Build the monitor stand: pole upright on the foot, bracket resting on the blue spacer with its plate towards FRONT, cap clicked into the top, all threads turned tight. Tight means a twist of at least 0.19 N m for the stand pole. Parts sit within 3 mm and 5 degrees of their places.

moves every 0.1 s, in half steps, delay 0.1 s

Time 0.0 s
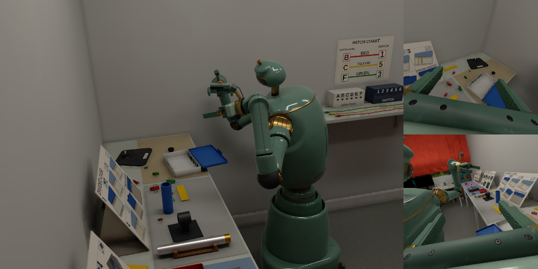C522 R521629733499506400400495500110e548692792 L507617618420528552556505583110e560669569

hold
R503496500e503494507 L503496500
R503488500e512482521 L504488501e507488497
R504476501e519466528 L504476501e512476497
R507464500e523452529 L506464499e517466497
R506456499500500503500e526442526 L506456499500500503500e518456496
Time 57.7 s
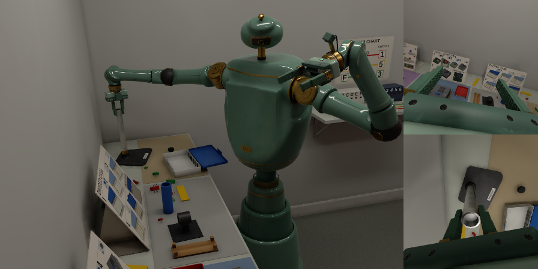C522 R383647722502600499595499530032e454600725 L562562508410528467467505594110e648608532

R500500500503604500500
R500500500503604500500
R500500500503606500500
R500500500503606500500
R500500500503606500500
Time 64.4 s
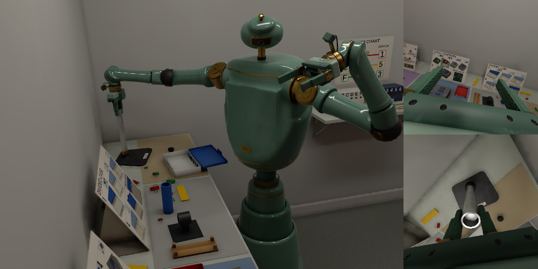C522 R383647722502600500540500591031e454601724 L562562508410528467467505594110e648608532

R500500500502612501500
R500500500502614501500
R500500500502614501500
R500500500503612500500
R500500500503612500500
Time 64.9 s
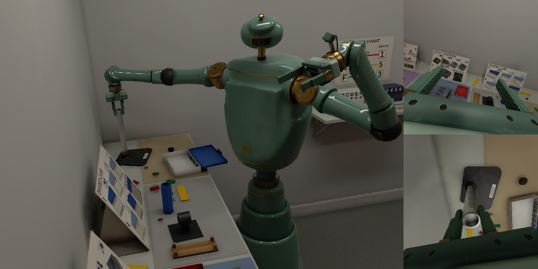C522 R383647722502600499599498513031e454600724 L562562508410528467467505594110e648608532

R500500500503614500500
R500500500503614500500
R500500500503614500500
R500500500503614500500
R500500500503612500500
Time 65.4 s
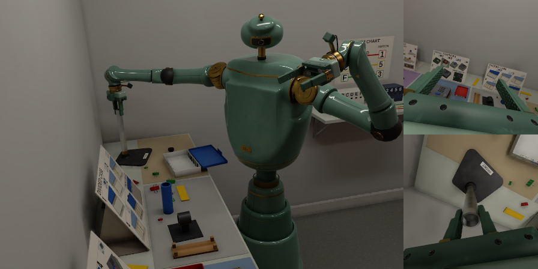C522 R383647722501600499562499422031e454599725 L562562508410528467467505594110e648608532

R500500500503612500500
R500500500503614500500
R500500500503614500500
R500500500503612500500
R500500500503614500500
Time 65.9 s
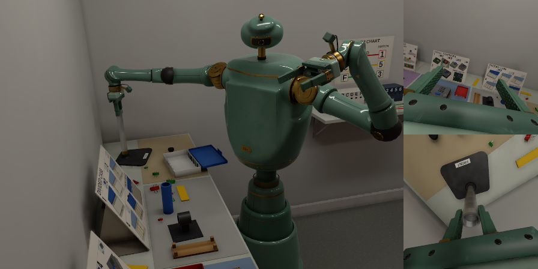C522 R383648722501600500465500406031e454598725 L562562508410528467467505594110e648608532

R500500500503614500500
R500500500502616501500
R500500500503616500500
R500500500502618501500
R500500500503618500500
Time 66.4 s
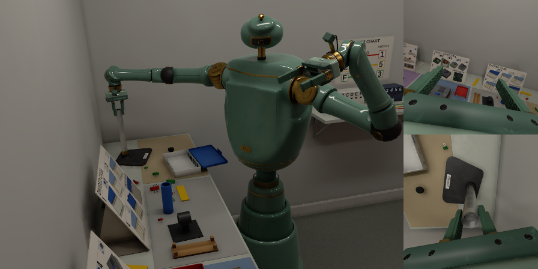C522 R383648722502600500402501480032e454598725 L562562508410528467467505594110e648608532

R500500500503618500500
R500500500500592500500
R502500501500548500500
hold
hold
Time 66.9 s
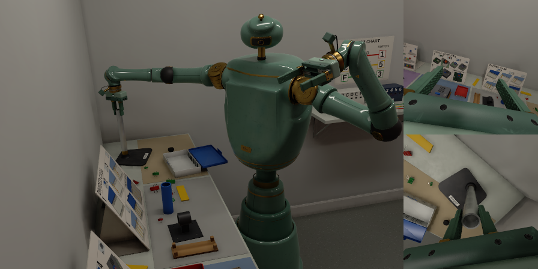C522 R383648722501600499414501550032e455598725 L562562508410529467467505594110e648608532

R502500501
R502500501501502498519
hold
R502500501500502500500
hold
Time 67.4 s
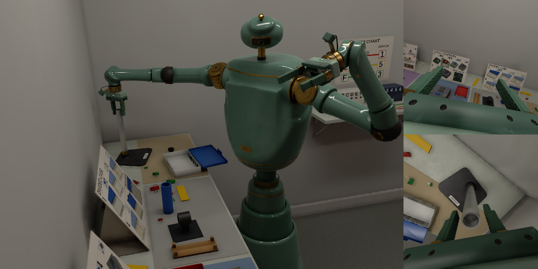C522 R383648722502600500414501551051e454598725 L562562508410528467467505594110e648608532

hold
hold
R500480500500492500500
R500460497498486499500
R502450487493482503500
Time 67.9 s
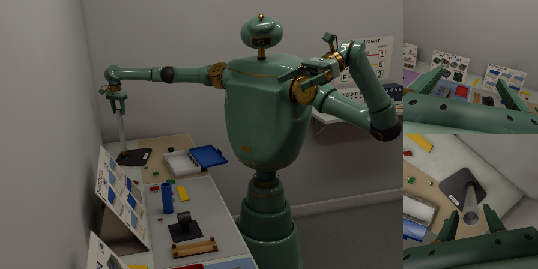C522 R383644722502600499412502547051e454597725 L562562508410528467467505594110e648608532

R507454473486484505524
R513464455478490506500
R518478437468496507500
R523486428463502507500
R523488423461504509500
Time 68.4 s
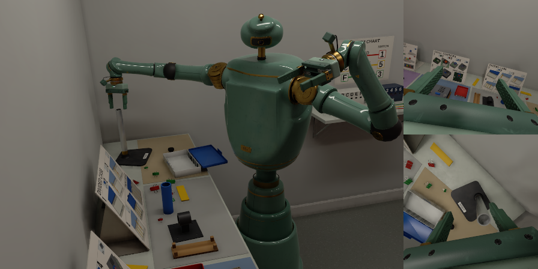C522 R386636709495598478408504540075e460592732 L562562508410529467467505594110e648608532

R526488420460506511500
R527488418459506510500
R527488418459506510500e535478533
R528488417459506510500
R529486415457506508500
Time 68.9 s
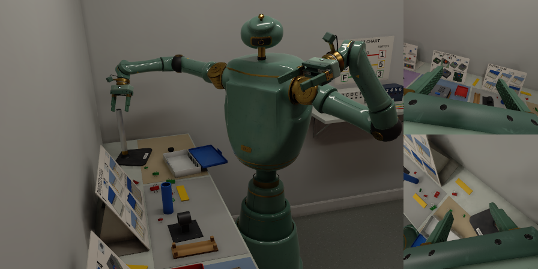C522 R393632687484583447410510542075e469585742 L562562508410529467467505594110e648608532

R532486415458506507500
R534486411460506508500
R538488407460508508500
R540488403460510508500
R544490401461510509500
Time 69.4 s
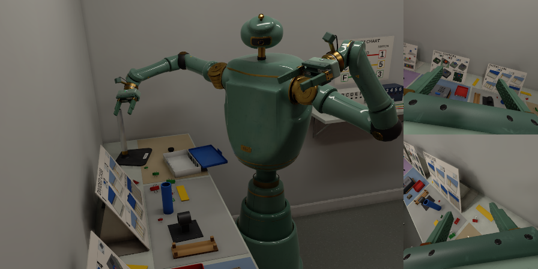C522 R402629663475559423411518543075e474583746 L562562508410529467467505594110e648608532

R551494399464510509500
R555498399465510507500
R557502401468508507500
R559508402474510506500
R562514404479510505500e459522468 Le500502500
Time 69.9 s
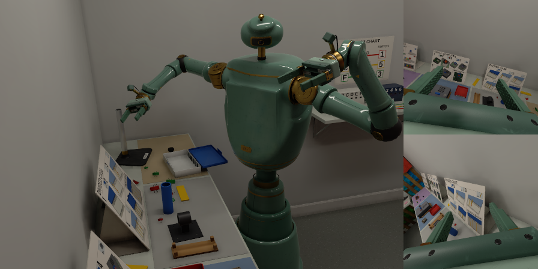C522 R415630637464533413414524544075e471589744 L562562508410529467467505594110e648608532

R566518409485510504500
R569526414488508503500
R569536422493510503500
R569544429498510503500
R570554434503510502500
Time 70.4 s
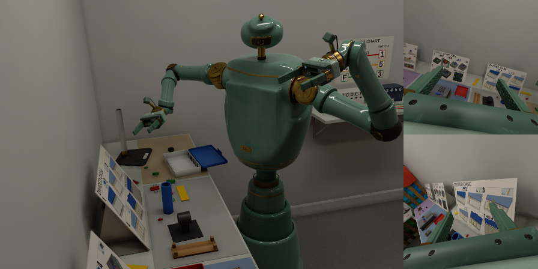C522 R433638615456524414417525550075e458600730 L562562508410529467467505594110e648608532

R571562440509510501500
R571568446512510501500
R570574454513510502500
R568580460516508502500
R566586466520508502500e504576416
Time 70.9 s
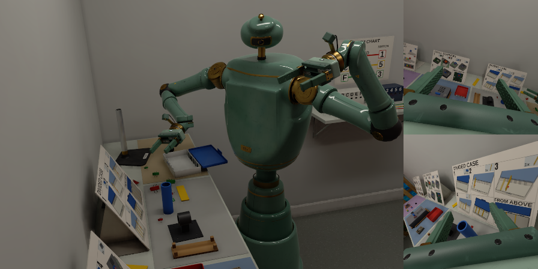C522 R451657601448532421421518559075e453622709 L562562508410529467467505594110e648608532

R565590471523508502500e511574417
R564592477525508503500e520572421
R561592485526508502500e529566429
R550578489522506501500e528552444
R539560494517504500500
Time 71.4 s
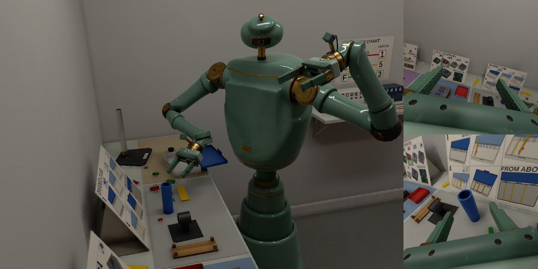C522 R466679595443546432425504566075e457637693 L562562508410529467467505594110e648608532

R521534498510502500500
hold
hold
R500498500500500500500
hold
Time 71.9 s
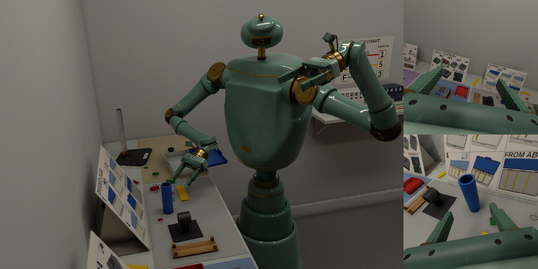C522 R470685595442550436426500567075e460642687 L562562508410528467467505594110e648608532

R498500499
R490508490
R478518479
R467528467
R462534460502500501500
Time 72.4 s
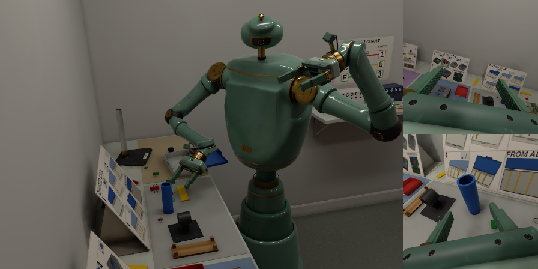C522 R465689590442550436426500567075e460643685 L562562508410528467467505594110e648608532

R460534456e501500468
R460534456e501500468
R464530461e503502472
R469526468
R478518476
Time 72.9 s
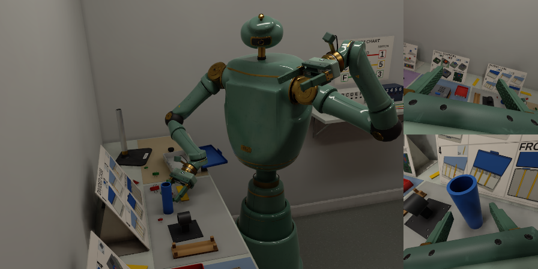C522 R455697580441550436426499567075e461644677 L562562508410529467467505594110e648608532

R486512485
R493506493
hold
hold
R500498500500500500460
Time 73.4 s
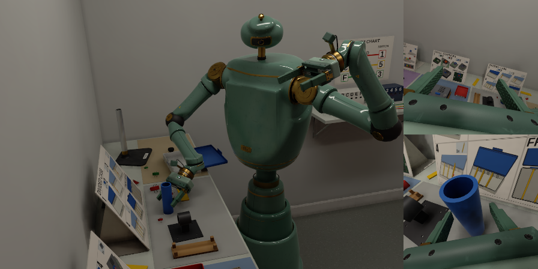C522 R453699578442550436426499567075e462644676 L562562508410528467467505594110e648608532

R500498500500500500460
R500498500500500500460
R502500501500500500490
R500500500500500500490
R500500500500500500490
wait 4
R500482500
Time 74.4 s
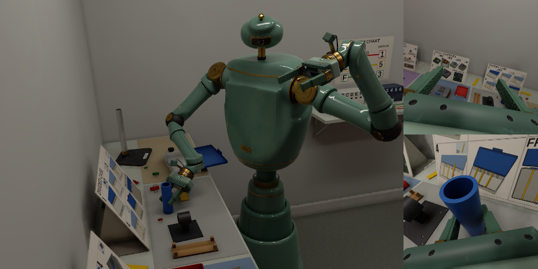C522 R453699578442550436426499567041e462644676 L562562508410528467467505594110e648608532

R500460500
R496438502501500498500e476470505
R491428506501504496500e471464506
R479416509500510490500e467456508
R466412513500514483500e465452511
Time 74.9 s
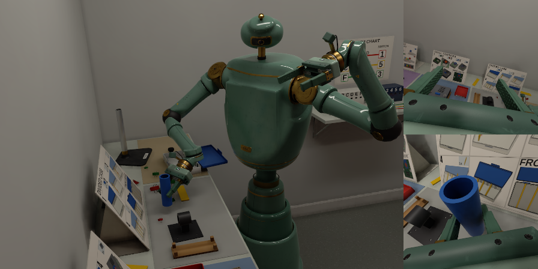C522 R452686578442552437427501568041e456637677 L562562508410528467467505594110e648608532

R456406517501516478500e464446516
R453408520501518478500e472452519
R459418520501518481500e502504524
R463432520501516486500e536558521
R464440523501514486500e549576511
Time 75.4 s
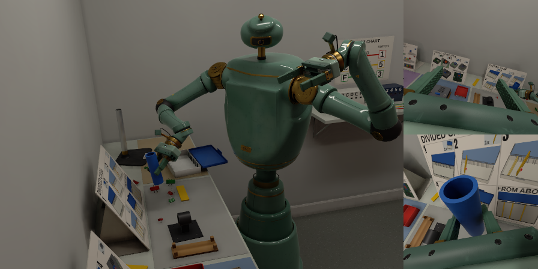C522 R442663583444562446439513578041e454634683 L562562508410528467467505594110e648608532

R455432532502516484500e541558495
R446424540503520482500e526532482
R443422548504520481500e505506479
R443424555506520482500e488486482
R444428561506520485500e478472489
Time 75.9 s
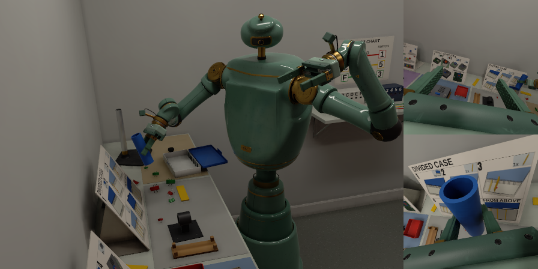C522 R431646591447571454452519585041e459641681 L562562508410528467467505594110e648608532

R442430567506520485500e471460499
R443438572506520485500e469454512
R443444579508520486500e469452522
R442452587508520489500e472454532
R444458591508520489500e476456540
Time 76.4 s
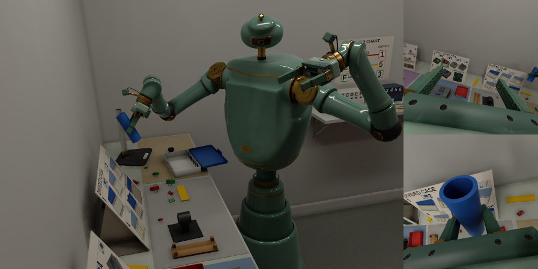C522 R415628612451581468472520594041e451630684 L562562508410528467467505594110e648608532

R446464595509518491500e484464540
R450468597509518494500e491472540
R452474601510520497500e494474545
R452480604510520497500e496472556
R455486606510518497500
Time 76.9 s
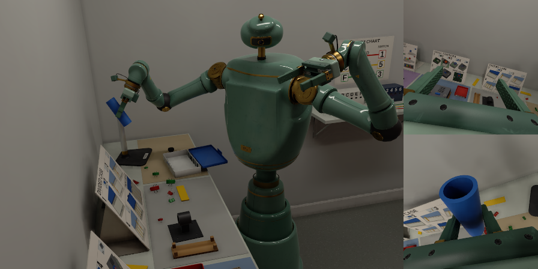C522 R402620637452586482489515598041e449622696 L562562508410528467467505594110e648608532

R458490606510518500500
R459492608510518503500e511490550
R460494610509520504500
R465498610509520504500
R465502610510520507500
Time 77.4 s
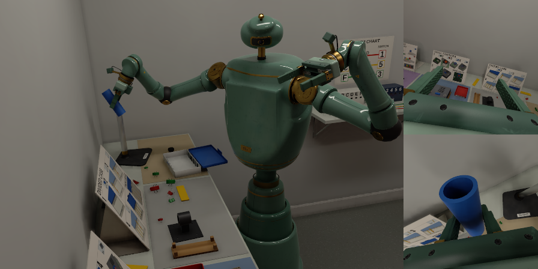C522 R391618665450586496505507600041e452620710 L562562508410528467467505594110e648608532

R466502611511520508500e519516531
R466504611510520510500e521520525
R469506611509520511500e521522522
R471506612509520511500e520530510
R472508613509522511500e517534497
